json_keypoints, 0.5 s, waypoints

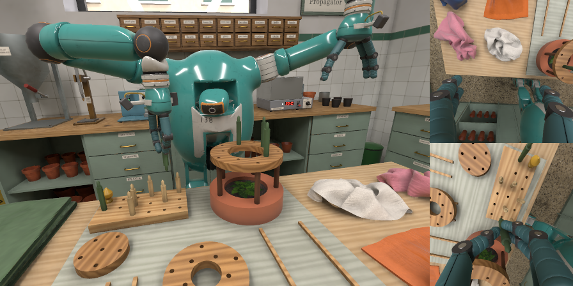R 395 -193 1001, -3 0 -100, -94 -34 3, 3, tips 0 -10 145, 12 8 146, -12 13 148. L 370 337 1158, 0 1 -100, 0 -100 -1, 126, tips 0 75 145, 12 -74 147, -12 -74 147. Base. Camera 900 -151 1160, -94 17 -30, 19 98 -4
{"right": {"points": [399.1, -192.2, 1120.8, 405.8, -188.6, 1000.5, 384.4, -196.5, 1001.3], "thumb": [0.0, -9.6, 145.5], "index": [11.5, 7.7, 146.4], "middle": [-11.5, 12.8, 147.6]}, "left": {"points": [369.7, 336.0, 1277.8, 370.1, 263.5, 1157.4, 370.1, 409.6, 1158.1], "thumb": [0.0, 75.1, 145.4], "index": [11.5, -74.0, 146.6], "middle": [-11.5, -74.0, 146.6]}, "base": [0.0, 0.0, 0.000]}

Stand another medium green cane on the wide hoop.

{"right": {"points": [458.9, -28.9, 1189.1, 463.3, -25.4, 1068.8, 444.5, -32.3, 1069.6], "thumb": [0.0, -5.4, 143.7], "index": [11.5, 7.6, 146.1], "middle": [-11.5, 7.6, 146.0]}, "left": {"points": [369.8, 336.2, 1277.4, 370.2, 263.7, 1157.1, 370.2, 409.8, 1157.7]}, "base": [-0.1, 0.0, 0.000]}
